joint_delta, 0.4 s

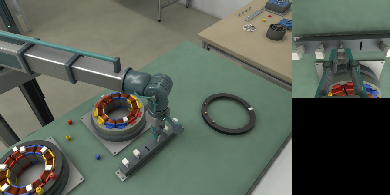R joints -25 90 156 156 0 -90 25, 750 327 83, 1 0 -100, 0 -100 0, 15. Torso joints 658. Base. Camera 1066 -15 767, -51 47 -73, 69 73 -1

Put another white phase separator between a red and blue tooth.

R494561494494500435516485 B500500500
